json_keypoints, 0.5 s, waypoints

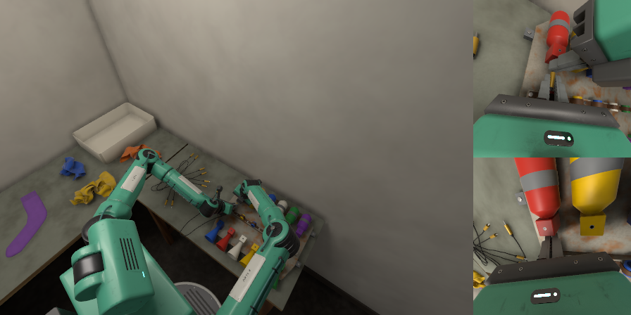R 644 137 33, -4 31 -95, 13 -94 -31, 2. L 608 137 34, 72 -12 -68, 14 -94 32, 10. Base. Camera 154 -285 1145, 48 44 -76, 69 -73 1
{"right": {"points": [649.1, 100.2, 147.1, 642.9, 147.8, 36.5, 645.8, 127.2, 29.7]}, "left": {"points": [520.6, 151.7, 115.6, 609.8, 123.3, 39.0, 605.5, 151.3, 29.5]}, "base": [0.0, 0.0, 0.000]}

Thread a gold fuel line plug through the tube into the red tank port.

{"right": {"points": [650.3, 100.4, 146.3, 641.2, 157.3, 38.9, 646.8, 117.9, 25.8]}, "left": {"points": [519.2, 150.6, 115.7, 608.3, 127.8, 37.9, 605.5, 146.6, 31.8]}, "base": [-0.1, 0.1, 0.000]}
